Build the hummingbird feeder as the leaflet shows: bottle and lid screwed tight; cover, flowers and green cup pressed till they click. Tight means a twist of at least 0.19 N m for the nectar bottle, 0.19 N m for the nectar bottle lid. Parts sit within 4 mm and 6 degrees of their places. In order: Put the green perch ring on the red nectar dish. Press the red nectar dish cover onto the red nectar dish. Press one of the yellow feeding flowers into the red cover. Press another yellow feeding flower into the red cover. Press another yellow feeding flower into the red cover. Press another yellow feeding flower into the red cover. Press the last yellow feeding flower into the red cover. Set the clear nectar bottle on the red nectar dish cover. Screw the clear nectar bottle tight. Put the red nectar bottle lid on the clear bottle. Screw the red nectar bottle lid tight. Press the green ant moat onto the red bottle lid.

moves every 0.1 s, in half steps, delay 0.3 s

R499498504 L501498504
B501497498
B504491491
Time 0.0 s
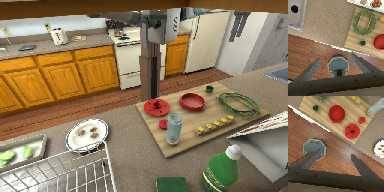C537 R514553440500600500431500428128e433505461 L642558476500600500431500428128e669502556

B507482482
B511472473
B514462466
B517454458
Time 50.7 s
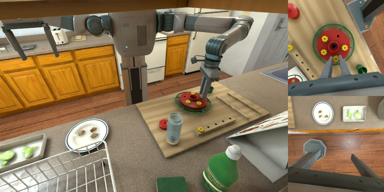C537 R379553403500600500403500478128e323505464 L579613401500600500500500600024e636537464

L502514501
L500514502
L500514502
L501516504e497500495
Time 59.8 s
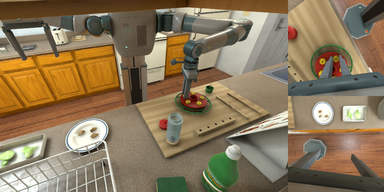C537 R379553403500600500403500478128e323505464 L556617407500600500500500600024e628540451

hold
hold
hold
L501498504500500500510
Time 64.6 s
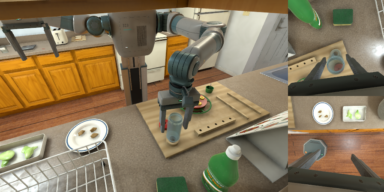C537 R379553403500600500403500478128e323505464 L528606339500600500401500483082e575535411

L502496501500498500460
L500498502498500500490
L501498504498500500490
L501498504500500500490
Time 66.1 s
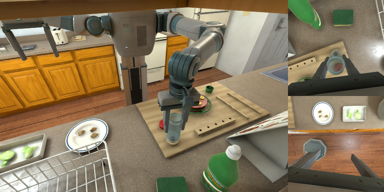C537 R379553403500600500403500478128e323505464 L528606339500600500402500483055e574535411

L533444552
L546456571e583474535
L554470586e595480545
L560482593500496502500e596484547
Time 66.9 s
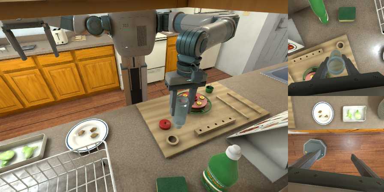C537 R379553403500600500403500478128e323505464 L534594349500600499402500482055e590528418

L561490596502418501500
L561490596502410501500
L561490596502406500500
L560492594502406500500e570490567
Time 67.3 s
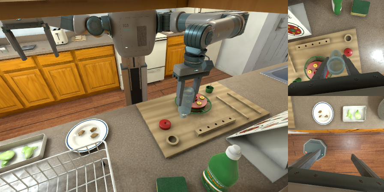C537 R379553403500600500403500478128e323505464 L544593365500600499407499463055e604527427

L560492593502406500500e566490568
L557492589500406502500e565490573
L551492584500404502500e558496568
L547494575500404502500e551494564
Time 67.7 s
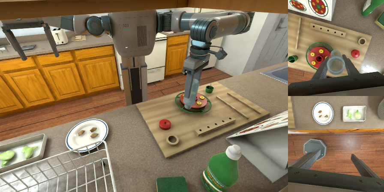C537 R379553403500600500403500478128e323505464 L553592379500600499435499424055e616526437

L541496566502406501500
L534498556502414501500
L527500545502424500500
L520504532500444500500
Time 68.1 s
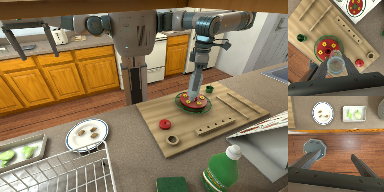C537 R379553403500600500403500478128e323505464 L561591392500600499480499402055e626525448

L513508521500464500500
L507508513
hold
hold
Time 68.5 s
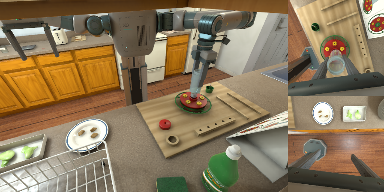C537 R379553403500600500403500478128e323505464 L566591399500600499522499402055e631525455

hold
hold
hold
L503500503
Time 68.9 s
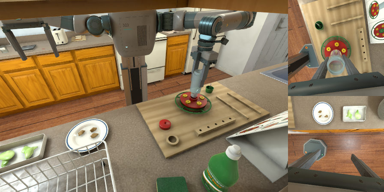C537 R379553403500600500403500478128e323505464 L566592401500600500529500404055e631525456

L503504503
L503508503
L502512501
L502514501
L502514501
L500514502
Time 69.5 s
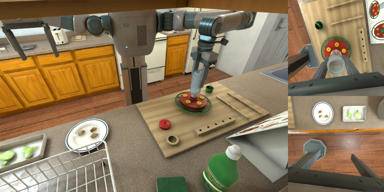C537 R379553403500600500403500478128e323505464 L567593401500600500529500404055e632526456

L501514504
L500498502
hold
hold
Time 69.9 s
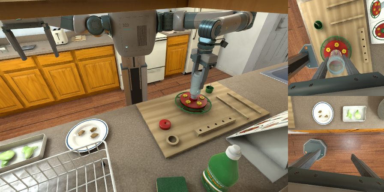C537 R379553403500600500403500478128e323505464 L567595400500600500529500404055e632527456

hold
L501498504
hold
hold
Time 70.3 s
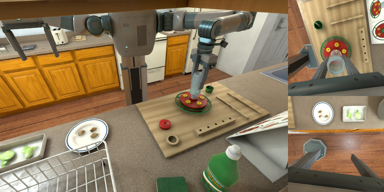C537 R379553403500600500403500478128e323505464 L567595400500600500529500404055e631527456

L501502504500512500500
L501506504500528500500
L503506503500562500500
L503508503500598500500
L503508503500626500500e497508497
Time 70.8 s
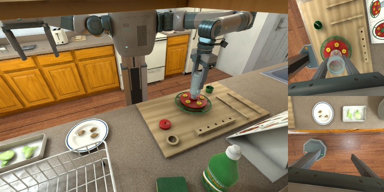C537 R379553403500600500403500478128e323505464 L567595401500600500528500404055e632527456

L503508503500640500500e497506497
L502508501500646500500e500508498
L502508501500648500500e500508498
L502508501500650500500e500508498
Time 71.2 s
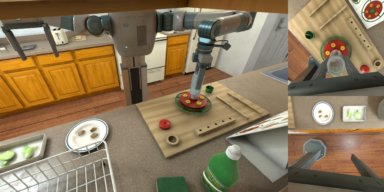C537 R379553403500600500403500478128e323505464 L567595401500600500478500402055e632528456

L502508501500650500500e500508498
L502508501500650500500e500510498
L502508501500650500500e500510498
L502508501500650500500e500510498
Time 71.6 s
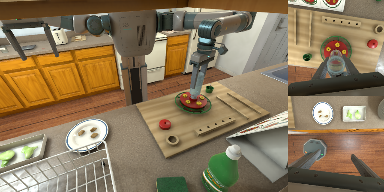C537 R379553403500600500403500478128e323505464 L567595401500600500416500446055e632528456

L502508501500650500500e497506497
L500508502498650500500e500508500
L500508502498650500500e500508500
L500508502498650500500e500506500
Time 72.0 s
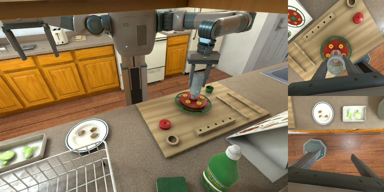C537 R379553403500600500403500478128e323505464 L567595401500600500402500521055e632529456

L500508502498652500500
L500508502498652500500
L500508502498652500500
L500508502498650500500
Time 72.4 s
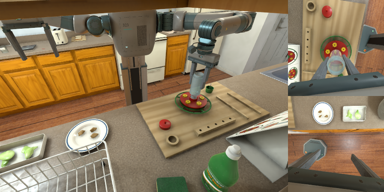C537 R379553403500600500403500478128e323505464 L567596401500600500438500578055e632529456

L500508502498650500500e500504500
L500508502498650500500
L500508502498650500500
L500508502498650500500
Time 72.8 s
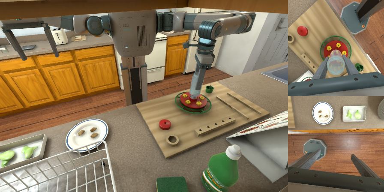C537 R379553403500600500403500478128e323505464 L567596401500600500522500598055e632531456

L501508504498650500500
L501508504498650500500e498506499
L501508504498650500500e498504499
L501508504498650500500e498504499
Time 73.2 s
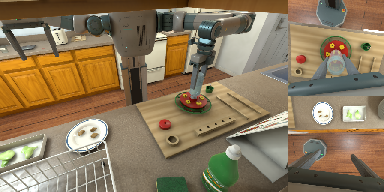C537 R379553403500600500403500478128e323505464 L567596400500600500585500553055e632531456

L501508504500648500500e502506501
L501508504500616500500
L501506504500574500500
hold
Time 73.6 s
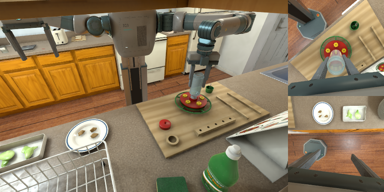C537 R379553403500600500403500478128e323505464 L567596400500600500598500478055e632531456

hold
hold
hold
L503502503
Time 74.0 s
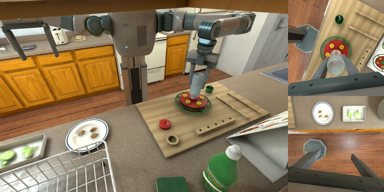C537 R379553403500600500403500478128e323505464 L567596400500600500581500441055e632531456

L503500503500500500511
L503498503
hold
hold
L500498502498492500500
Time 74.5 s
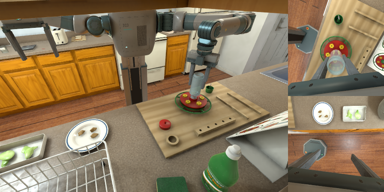C537 R379553403500600500403500478128e323505464 L567596401500600500580500440060e632531456

L500498502498454500500
L500498502500410500500
L500498502500374502500
L500500502500356502500e500494500
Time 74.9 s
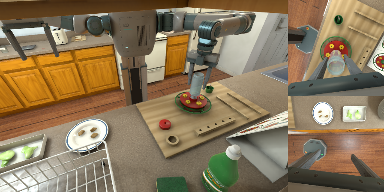C537 R379553403500600500403500478128e323505464 L567596401500600500580500441066e632531456

L501500504500350500500
L501500504500346500500
L501498504500346500500
L500498502500346500500
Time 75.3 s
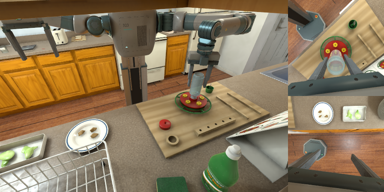C537 R379553403500600500403500478128e323505464 L567596401500600500600500491066e632532456

L502498501500346500500e497494497
L502498501500344500500
L500498502500344500500
L501498504500344500500
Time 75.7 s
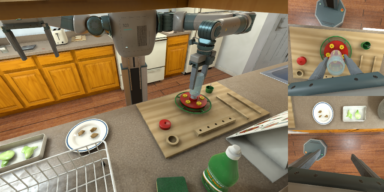C537 R379553403500600500403500478128e323505464 L567596401500600500575500566066e632531456

L501500504500346500500e497496497
L500500502500346500500
L500500502500346500500
L500498502500346500500e497494497
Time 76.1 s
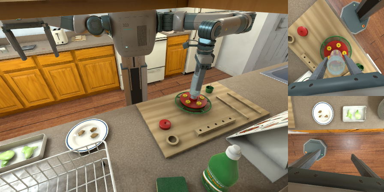C537 R379553403500600500403500478128e323505464 L567596401500600500503500600066e632530456

L500498502500346500500
L500498502500344500500
L501498504500344500500
L501498504498344500500e500494500
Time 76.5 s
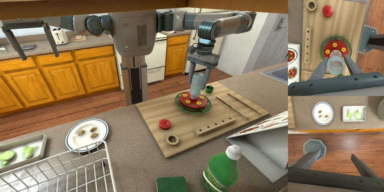C537 R379553403500600500403500478128e323505464 L567596401500600500429500571066e632530456

L501498504499346502500
L502498501499346502500
L502500501500346502500e500496500
L502500501500346502500
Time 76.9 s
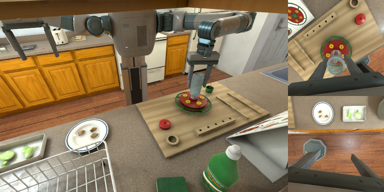C537 R379553403500600500403500478128e323505464 L567596401500600500400500496066e631529456

L500500502500346500500
L501498504500352500500e500494500
L501498504500390500500
hold
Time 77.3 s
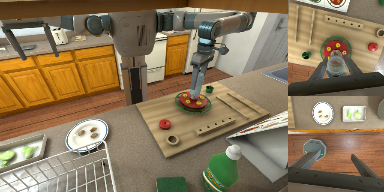C537 R379553403500600500403500478128e323505464 L567596401500600500434500425066e632528456

L500498502500472500500
L500500502500490500460
L500500502500496500460
L500500502500500500460
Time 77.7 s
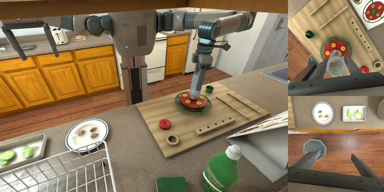C537 R379553403500600500403500478128e323505464 L567596401500600500493500400066e632527456

L501500504500500500490
L501500504500502500490
L501504504500514500490
L500508502500534500500
L500510502500570500500
